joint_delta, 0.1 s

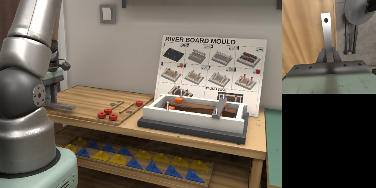R joints -9 30 27 113 -20 41 -41, 440 236 45, 0 0 -100, -100 4 0, 24. Torso joints 472. Base. Camera -430 -472 375, 90 35 -27, 36 -93 2

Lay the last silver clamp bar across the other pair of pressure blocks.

R547460492515535515502476 B500500500
